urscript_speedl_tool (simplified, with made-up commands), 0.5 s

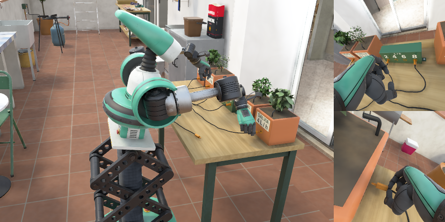R 429 726 1300, 19 98 2, 12 0 -99, 0, tips 17 37 106, 19 52 108, 7 45 63, -10 44 56, -22 42 51. L 239 566 1661, 15 98 -14, -65 -1 -76, 12, tips 18 -28 107, 17 -66 108, 7 -43 75, -10 -40 66, -21 -39 59. Base. Camera 758, 1 42 91, 100 -1 0

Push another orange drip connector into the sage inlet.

right: speedl(in_tool([0.021, -0.004, 0.004, 0.00, 0.00, 0.00]), a=5)
right: rq_move(255)
right: set_thumb([0.000, -0.009, 0.006])
right: set_index([-0.002, 0.008, 0.007])
right: set_middle([0.000, 0.002, -0.002])
right: set_ring([0.000, 0.000, 0.000])
right: set_little([0.000, 0.000, 0.000])
left: speedl(in_tool([0.000, 0.000, 0.000, 0.00, 0.00, 0.00]), a=5)
left: rq_move(223)
left: set_thumb([0.000, 0.000, 0.000])
left: set_index([0.000, 0.000, 0.000])
left: set_middle([0.000, 0.000, 0.000])
left: set_ring([0.000, 0.000, 0.000])
left: set_little([0.000, 0.000, 0.000])
set_base([0.000, 0.000, 0.000])
